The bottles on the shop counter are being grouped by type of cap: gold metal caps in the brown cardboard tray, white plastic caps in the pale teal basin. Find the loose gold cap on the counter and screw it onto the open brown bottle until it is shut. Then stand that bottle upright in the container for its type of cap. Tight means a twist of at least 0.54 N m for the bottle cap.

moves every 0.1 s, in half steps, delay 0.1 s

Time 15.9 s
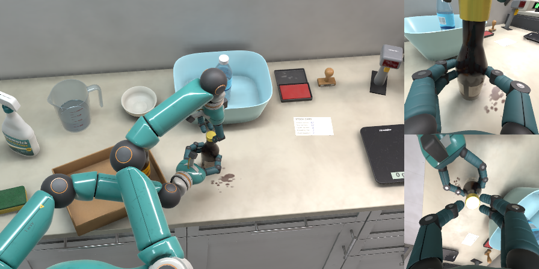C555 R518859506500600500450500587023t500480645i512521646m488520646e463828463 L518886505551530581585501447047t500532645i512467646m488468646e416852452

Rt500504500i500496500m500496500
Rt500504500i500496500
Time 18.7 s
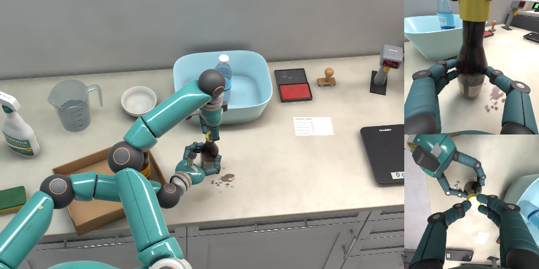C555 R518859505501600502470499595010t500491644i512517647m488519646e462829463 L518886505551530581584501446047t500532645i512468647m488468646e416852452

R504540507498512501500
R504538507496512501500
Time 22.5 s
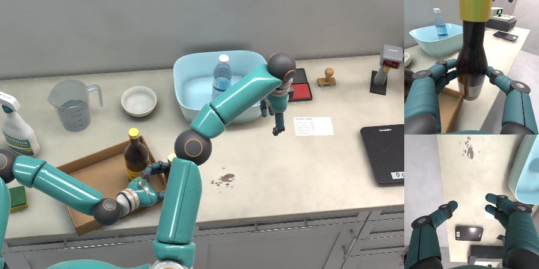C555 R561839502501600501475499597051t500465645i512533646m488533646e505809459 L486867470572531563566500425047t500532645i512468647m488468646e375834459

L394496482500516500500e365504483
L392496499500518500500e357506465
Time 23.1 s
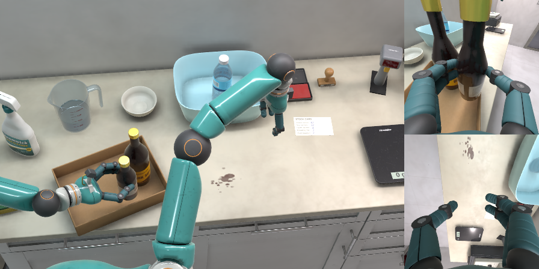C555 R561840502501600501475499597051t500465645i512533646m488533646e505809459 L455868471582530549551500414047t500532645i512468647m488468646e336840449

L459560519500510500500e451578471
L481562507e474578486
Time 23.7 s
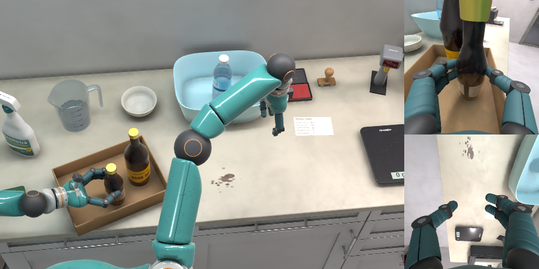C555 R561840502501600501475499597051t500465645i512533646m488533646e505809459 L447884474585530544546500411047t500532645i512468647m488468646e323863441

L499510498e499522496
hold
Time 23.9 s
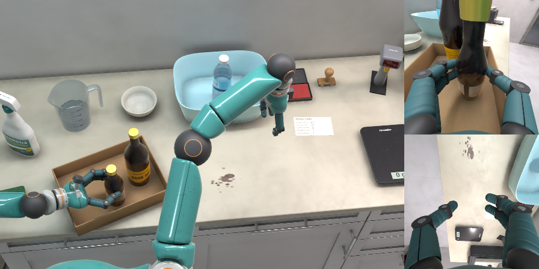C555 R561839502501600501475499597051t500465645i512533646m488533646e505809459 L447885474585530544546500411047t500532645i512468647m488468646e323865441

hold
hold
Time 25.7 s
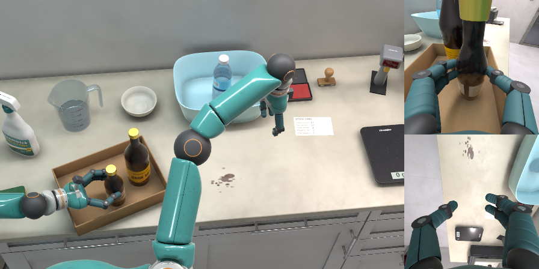C555 R561840502501600501475499597051t500465645i512533646m488533646e505809459 L447885474585529544546501411049t500533645i512466647m488467646e323867440

L502504501498500501500t500503500i500497500m500497500
Lt500507500i500493500m500493500
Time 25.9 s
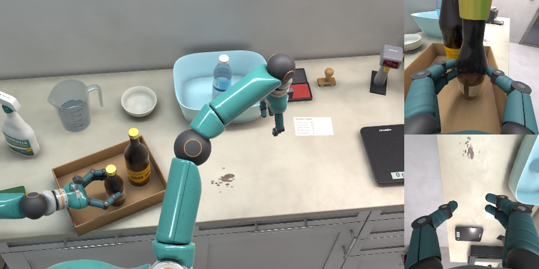C555 R561840502501600501475499597051t500465645i512533646m488533646e505809459 L447885474585530544546500411052t500535645i512465647m488466646e323868440

Lt500513500i500489500m500488500
Lt500511500m500490500
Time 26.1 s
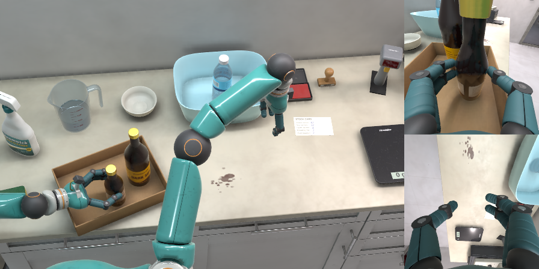C555 R561840502501600501475499597051t500465645i512533646m488533646e505809459 L447886474585530544546500411059t500538645i512462647m488462646e323868440

Lm500494500
Lt500502500
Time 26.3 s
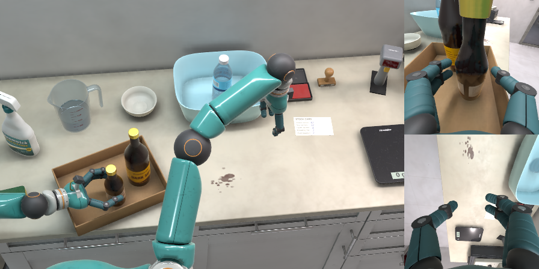C555 R561840502501600501475499597051t500465645i512533646m488533646e505809459 L447886474585530544546500411075t500547645i512455647m488455646e323868440

hold
Le499508498
Le499514498
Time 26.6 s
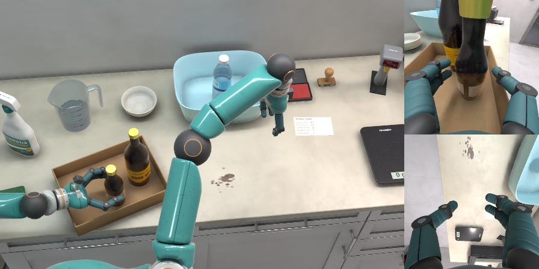C555 R561840502501600501475499597051t500465645i512533646m488533646e505809459 L447886474585530544546500411076t500547645i512454647m488454647e323868440

Le499514498
L495496497e497510495
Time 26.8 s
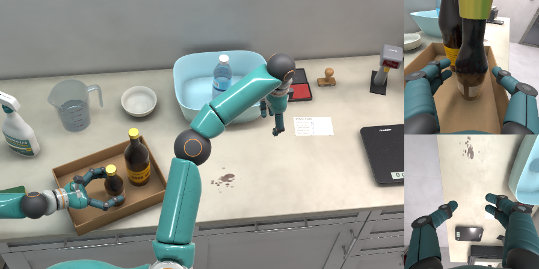C555 R561840502501600501475499597051t500465645i512533646m488533646e505809459 L447886474585530544546500411076t500547645i512454647m488454647e323870440

L488486493e489504488
L478474487
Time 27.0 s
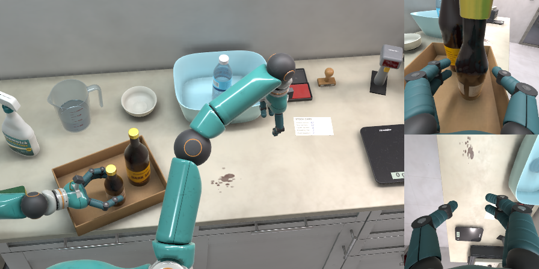C555 R561840502501600501475499597051t500465645i512533646m488533646e505809459 L446885474585530544546500411076t500547645i512454647m488454647e323870440

L464454482
L455438477
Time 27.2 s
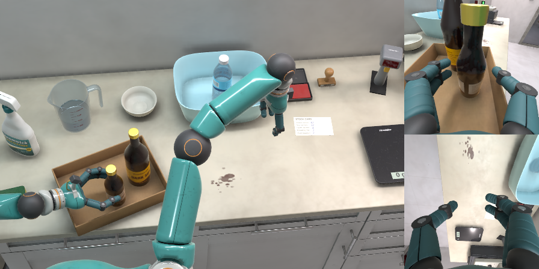C555 R561840502501600501475499597051t500465645i512533646m488533646e505809459 L443881472585530544546500411076t500547645i512454647m488454647e318866436

L448430474
L457438478e461462454
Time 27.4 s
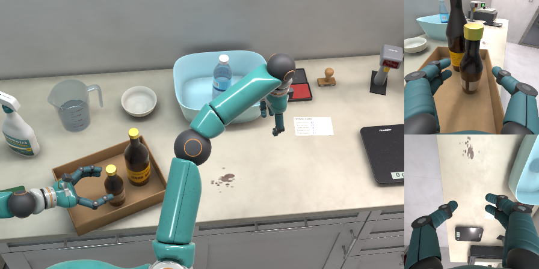C555 R561840502501600501475499597051t500465645i512533646m488533646e505809459 L438874470585530544546500411076t500547645i512454647m488454647e313858431

L473458484e486546479
L483474490e505602497
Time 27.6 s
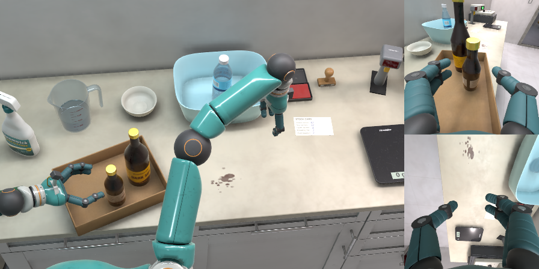C555 R561840502501600501475499597051t500465645i512533646m488533646e505809459 L434869468585530544546500411076t500547645i512454647m488454647e311857428

L482478494e519614503
L482478494500500500500e528604505
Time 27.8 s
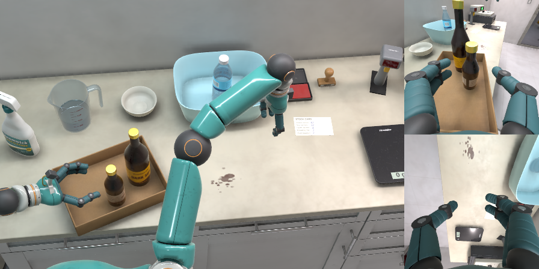C555 R561840502501600501475499597051t500465645i512533646m488533646e505809459 L432865466585530544546500411076t500547645i512454647m488454646e313873428

L486484493e537592509
L489486497e534566510
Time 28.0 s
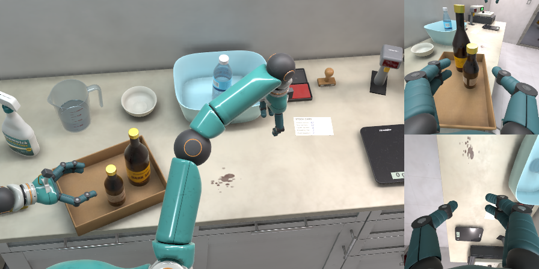C555 R561840502501600501475499597051t500465645i512533646m488533646e505809459 L430864466585530544546500411076t500547645i512454647m488454646e314879428

Le518534506
hold
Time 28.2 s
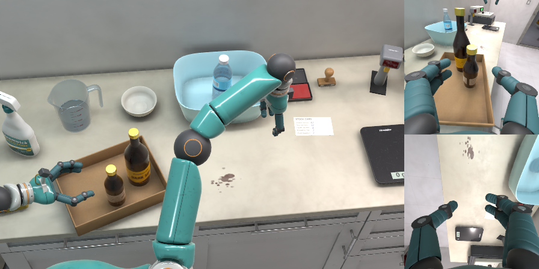C555 R561840502501600501475499597051t500465645i512533646m488533646e505809459 L429862465585530544546500411076t500547645i512454647m488454646e318886429

hold
hold
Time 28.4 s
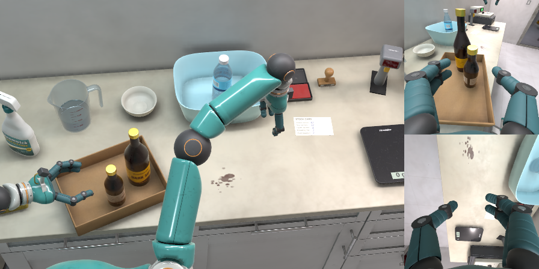C555 R561840502501600501475499597051t500465645i512533646m488533646e505809459 L429862465585530544546500411076t500547645i512454647m488454646e319888430

L500500500
hold
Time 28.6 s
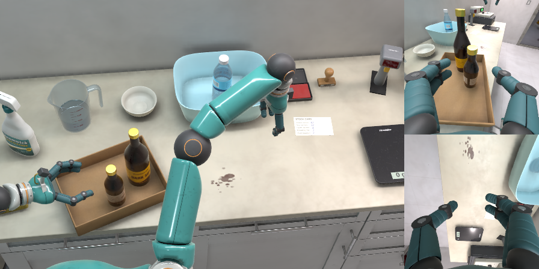C555 R561840502501600501475499597051t500465645i512533646m488533646e505809459 L429862465585530544546500411076t500547645i512454647m488454646e319888430

hold
hold
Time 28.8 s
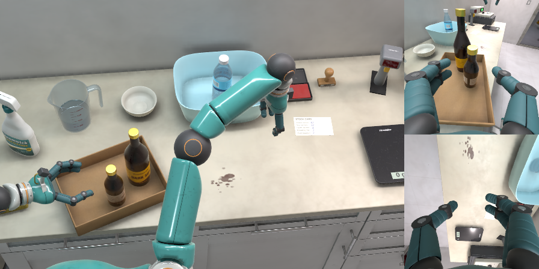C555 R561840502501600501475499597051t500465645i512533646m488533646e505809459 L429862465585530544546500411076t500547645i512454647m488454646e319888429

hold
hold
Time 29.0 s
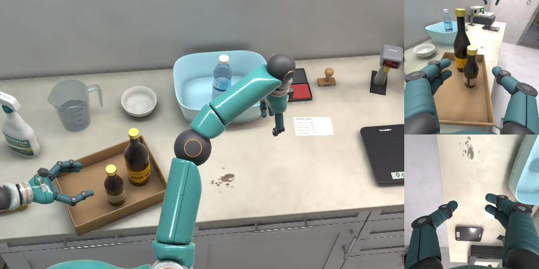C555 R561840502501600501475499597051t500465645i512533646m488533646e505809459 L429862465585530544546500411076t500547645i512454647m488454646e319887429

hold
hold
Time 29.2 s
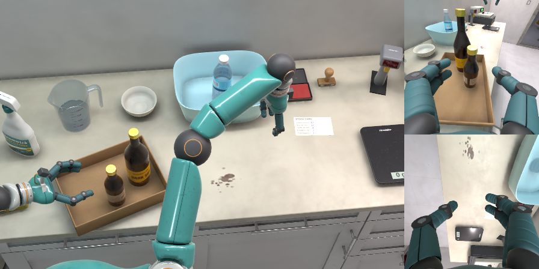C555 R561840502501600501475499597051t500465645i512533646m488533646e505809459 L429862465585530544546500411076t500547645i512454647m488454646e319887429

done
